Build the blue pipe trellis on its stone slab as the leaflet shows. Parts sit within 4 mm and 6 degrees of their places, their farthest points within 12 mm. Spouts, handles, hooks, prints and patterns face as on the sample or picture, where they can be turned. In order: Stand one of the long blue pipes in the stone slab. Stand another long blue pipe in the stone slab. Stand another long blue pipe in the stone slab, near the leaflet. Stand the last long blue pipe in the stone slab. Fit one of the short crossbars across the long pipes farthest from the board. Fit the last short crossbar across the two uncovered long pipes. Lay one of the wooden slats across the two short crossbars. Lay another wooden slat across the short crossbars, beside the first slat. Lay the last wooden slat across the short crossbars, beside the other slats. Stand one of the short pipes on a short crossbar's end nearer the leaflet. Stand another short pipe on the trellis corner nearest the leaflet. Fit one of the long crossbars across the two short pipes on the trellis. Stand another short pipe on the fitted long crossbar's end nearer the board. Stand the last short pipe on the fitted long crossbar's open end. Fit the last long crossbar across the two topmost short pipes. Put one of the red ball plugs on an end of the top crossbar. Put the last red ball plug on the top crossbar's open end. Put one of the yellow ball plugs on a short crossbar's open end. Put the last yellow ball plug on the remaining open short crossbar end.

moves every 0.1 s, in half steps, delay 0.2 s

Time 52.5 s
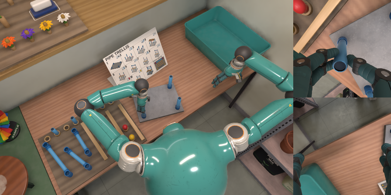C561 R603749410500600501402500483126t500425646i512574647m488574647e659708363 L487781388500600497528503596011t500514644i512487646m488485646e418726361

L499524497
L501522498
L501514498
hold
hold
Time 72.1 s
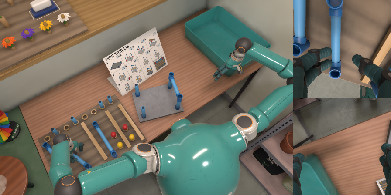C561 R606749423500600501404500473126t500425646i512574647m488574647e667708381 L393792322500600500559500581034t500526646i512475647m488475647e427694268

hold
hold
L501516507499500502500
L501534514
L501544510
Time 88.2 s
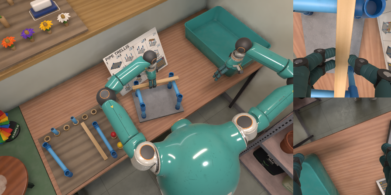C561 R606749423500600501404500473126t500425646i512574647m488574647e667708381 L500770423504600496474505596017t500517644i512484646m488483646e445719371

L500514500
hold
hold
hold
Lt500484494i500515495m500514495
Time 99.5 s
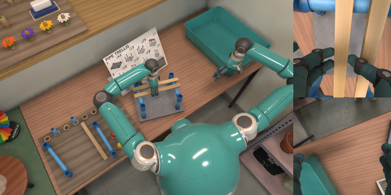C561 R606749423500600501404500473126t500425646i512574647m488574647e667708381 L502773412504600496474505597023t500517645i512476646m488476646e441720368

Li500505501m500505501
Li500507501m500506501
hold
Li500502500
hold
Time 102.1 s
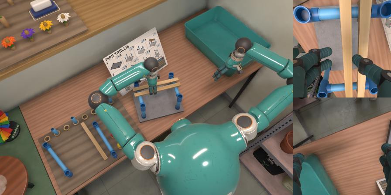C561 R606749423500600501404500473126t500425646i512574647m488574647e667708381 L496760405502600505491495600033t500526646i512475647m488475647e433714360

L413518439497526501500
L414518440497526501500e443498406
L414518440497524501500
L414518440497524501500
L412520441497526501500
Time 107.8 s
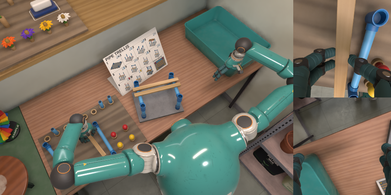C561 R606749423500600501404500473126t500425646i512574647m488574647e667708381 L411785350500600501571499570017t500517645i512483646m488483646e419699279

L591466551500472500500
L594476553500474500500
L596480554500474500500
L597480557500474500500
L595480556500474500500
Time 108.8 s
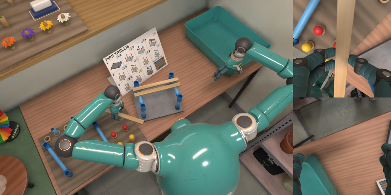C561 R606749423500600501404500473126t500425646i512574647m488574647e667708381 L459767376499600501530500596017t500517645i512483646m488483646e412713321

L596478554500474500500
L597480552502474501500
L597480552503474499500
L594482553501474498500
L596484554500474500500e577484583
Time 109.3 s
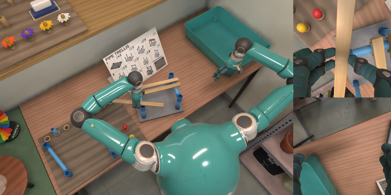C561 R606749423500600501404500473126t500425646i512574647m488574647e667708381 L485762390499600500506500600017t500517645i512483646m488483646e426714352

L592488552500474500500
L578508541501476498500
L555530529501478498500
L530536517502482501500
L512532507502488501500
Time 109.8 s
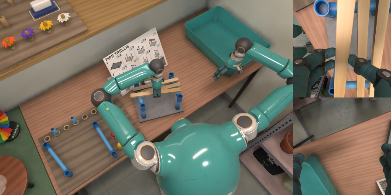C561 R606749423500600501404500473126t500425646i512574647m488574647e667708381 L509761403500600499482501598017t500517645i512483646m488483646e444713369

L503520502501494498500
hold
hold
hold
L498512499497500498500
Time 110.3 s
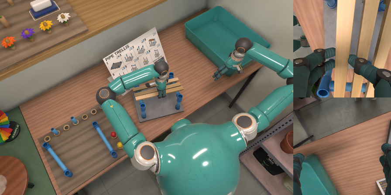C561 R606749423500600501404500473126t500425646i512574647m488574647e667708381 L512766405500600499474501597017t500517645i512483646m488483646e445715371

L499524497493500496500
L498526499
L499520502
L499516502
L500512500
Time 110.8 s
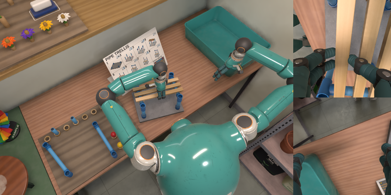C561 R606749423500600501404500473126t500425646i512574647m488574647e667708381 L512771404502600496474504597017t500517645i512483646m488483646e445719371

L500508500
hold
hold
Lt500499500i500494500m500494500
Lt500499500i500490500m500489500
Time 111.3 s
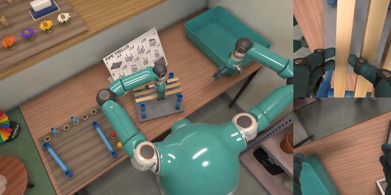C561 R606749423500600501404500473126t500425646i512574647m488574647e667708381 L512773404502600496474504597017t500517645i512483646m488483646e445720371

Lt500499500i500488499m500488499
Li500490499
Lt500501500i500500501m500501500
Li500505501m500505501
Li500507501m500506501
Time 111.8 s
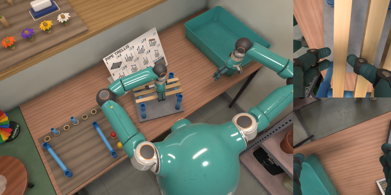C561 R606749423500600501404500473126t500425646i512574647m488574647e667708381 L512773405502600496474504597029t500517645i512471646m488471645e445720371

Li500505500
Li500502500
hold
hold
L501496498514500503500
L501494498530500508500
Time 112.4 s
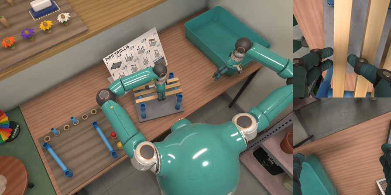C561 R606749423500600501404500473126t500425646i512574647m488574647e667708381 L512773404502600496474504597023t500518645i512477647m488477646e445720371

L499492497536500509500
L501494498534500510500
L500496500522500506500
L500498500
hold
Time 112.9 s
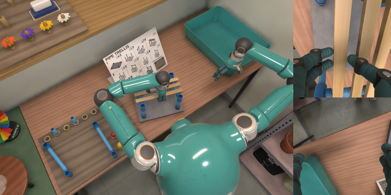C561 R606749423500600501404500473126t500425646i512574647m488574647e667708381 L512772405495597522475477594023t500518645i512477647m488477646e443716369

hold
L501486498494500499500t500509500i500497499m500497500
L501472498486500497500
L502460501478500494500i500498500m500498500
L495456504474500492500
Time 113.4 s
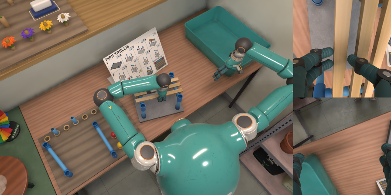C561 R606749423500600501404500473126t500425646i512574647m488574647e667708381 L512769404496598520475479594029t500522645i512476646m488476646e443715369

L468470507482500495500
L439490507
L415500507497500501500
L400502510497500501500
L395500512
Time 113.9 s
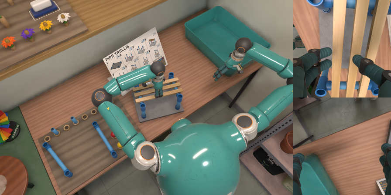C561 R606749423500600501404500473126t500425646i512574647m488574647e667708381 L503762405500600506474494596035t500526645i512475647m488475646e437714364

L396500510498500499500
L397500511e458498449
L396502513497500501500e465496453
L397500511
L396500510497500501500
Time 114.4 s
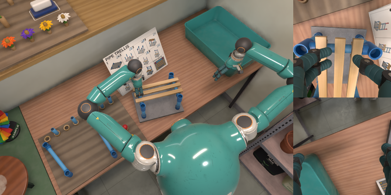C561 R606749423500600500404500473126t500425646i512574647m488574647e667708381 L475762409500600504474496597035t500526645i512475647m488475646e424714350

L395500512
L396502513
L397504511499500502500
L401514509497500501500
L422542509
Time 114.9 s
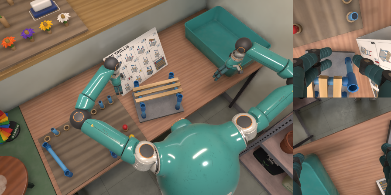C561 R606749423500600501404500473126t500425646i512574647m488574647e667708381 L446763412500600503474498597035t500526645i512475647m488475646e419716341

L446572506497500501500
L473580503
L492570502
L500552500
L503536499
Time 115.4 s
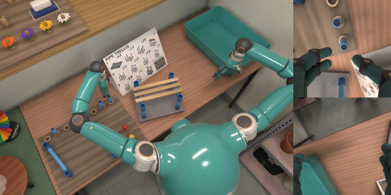C561 R606749423500600501404500473126t500425646i512574647m488574647e667708381 L430778414501600500474500597035t500526645i512475647m488475646e417723340

L500520500
L500508500
hold
hold
L503516506
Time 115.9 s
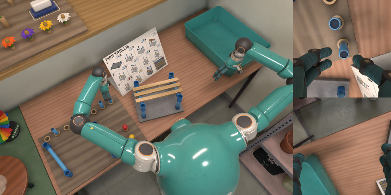C561 R606749423500600501404500473126t500425646i512574647m488574647e667708381 L431785414500600500474500597035t500526645i512475647m488475646e417725340

L507532513499500497500
L506546510
L503548504
L500540500
L500526500
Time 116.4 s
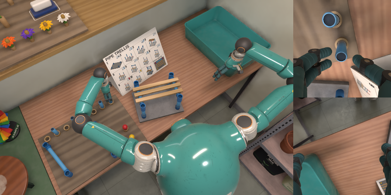C561 R606749423500600501404500473126t500425646i512574647m488574647e667708381 L432793416502600500474501597035t500526645i512475647m488475646e418729342

L500514500
hold
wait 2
Lt500493500i500508500m500508500
Lt500489500i500512500m500511500
Lt500489500i500512500m500512500
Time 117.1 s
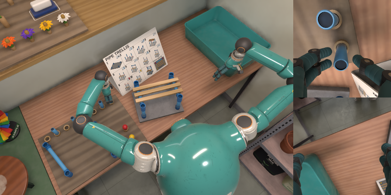C561 R606749423500600501404500473126t500425646i512574647m488574647e667708381 L432797416502600500474500597034t500526645i512475647m488475646e418730342

Lt500498499i500503499m500502499
Lt500489496i500509497m500509497
Lt500478490i500516493m500516493
Lt500472485i500522490m500522490
Lt500474486
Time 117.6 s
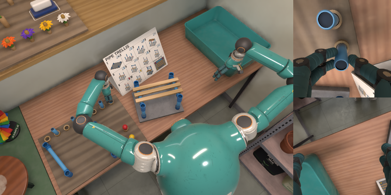C561 R606749423500600501404500473126t500425646i512574647m488574647e667708381 L432797416502600500474500597014t500516644i512486646m488485646e418730342

Lt500474486i500522490m500523490
hold
hold
L500488500
L500476500
L500464500e501476498
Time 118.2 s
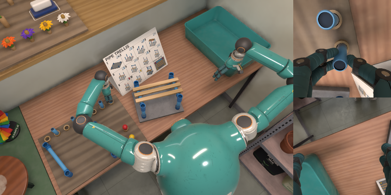C561 R606749423500600501404500473126t500425646i512574647m488574647e667708381 L432797416502600500474500597011t500514644i512486646m488485646e418730342

L500454500
L500442500
L502434501
L506414506
L515406511
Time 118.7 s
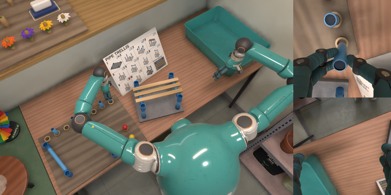C561 R606749423500600501404500473126t500425646i512574647m488574647e667708381 L432784416502600500474500597011t500514644i512486646m488485646e418723342

L537420528
L561442546499500502500
L577460555
L583472556
L585476553
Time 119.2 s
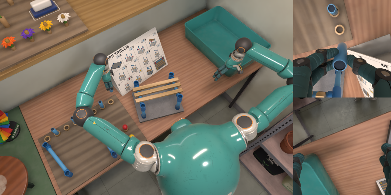C561 R606749423500600501404500473126t500425646i512574647m488574647e667708381 L442764423501600500474500597011t500514644i512486646m488485646e426717352

L587476549502502501500
L591478547
L594478541
L595478535
L597476532
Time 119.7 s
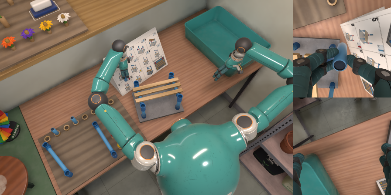C561 R606749423500600501404500473126t500425646i512574647m488574647e667708381 L466758436501600500475500597011t500514644i512486646m488485646e443714368

L597476527
L598476521
L600478515
L602478511
L602478507502500501500
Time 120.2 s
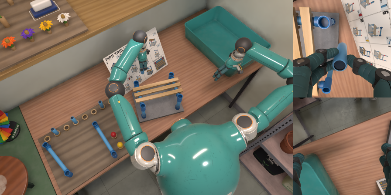C561 R606749423500600501404500473126t500425646i512574647m488574647e667708381 L492751443501600500475500597011t500514644i512486646m488485646e463710378

L603478501
L603480496
L598486493
L580508492
L556530495
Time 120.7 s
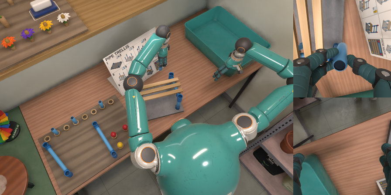C561 R606749423500600501404500473126t500425646i512574647m488574647e667708381 L520746444500600500475500597011t500514644i512486646m488485646e484706382

L531538499500502500500
L512532500
L503518499
hold
hold
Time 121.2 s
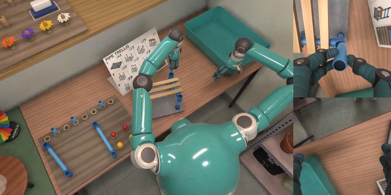C561 R606749423500600501404500473126t500425646i512574647m488574647e667708381 L531753442500600500476500597011t500514644i512486646m488485646e488710383

hold
L503508499496500495500
L504514500491500492500
L503518502492500493500
L502520501
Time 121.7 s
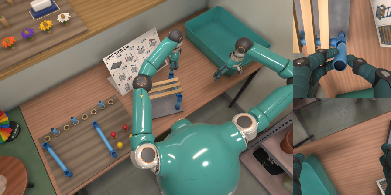C561 R606749423500600501404500473126t500425646i512574647m488574647e667708381 L532754442503600496476504597011t500514644i512486646m488485646e489711384

L498526499500500500500
L498526499
L500518500
L500510500
hold
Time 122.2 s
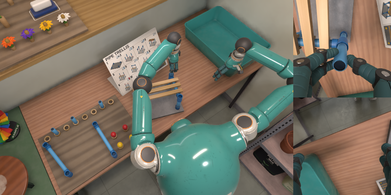C561 R606749423500600501404500473126t500425646i512574647m488574647e667708381 L532759442504600495476505597011t500514644i512486646m488485646e488714384

hold
L500510500
L500518500
L498522499
L497520501
L497514501
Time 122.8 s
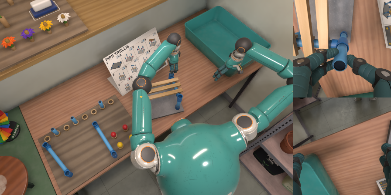C561 R606749423500600501404500473126t500425646i512574647m488574647e667708381 L532762442504600495476505597011t500514644i512486646m488485646e487715384

Lt500475487i500523489m500523489
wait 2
L500506500t500481491i500517493m500517493
L501500498t500493497i500506498m500506498
Lt500501500i500499500m500499500
L501500498t500502500i500498500m500498500
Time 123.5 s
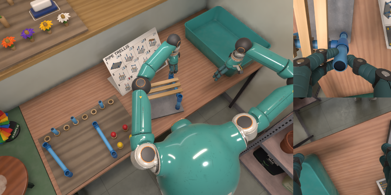C561 R606749423500600500404500473126t500425646i512574647m488574647e667708381 L532762442504600496476505597011t500515644i512486646m488486646e487715384

Lt500502500i500497500m500497500
L500498500t500503500i500496500m500496500
L500486500t500509500i500490500m500491500
L500470500t500509501
L502456501t500506501
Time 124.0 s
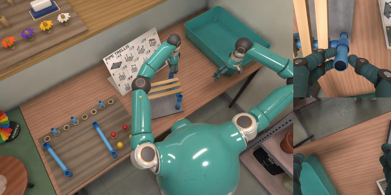C561 R606749423500600501404500473126t500425646i512574647m488574647e667708381 L532762442504600495476505597020t500519644i512482646m488481646e487715384

L497450498m500498501
L473456491
L443472484
L416496473
L401514467500500500500
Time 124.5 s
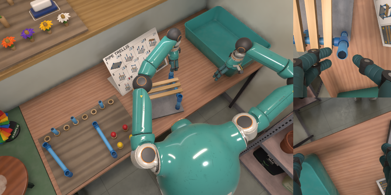C561 R607749423500600501404500473126t500425646i512574647m488574647e667708381 L528750441504600496476505597035t500527645i512474646m488474647e482709383

L396524464
L396526464499500502500
L396526464
L396526464
L398526465500500500500
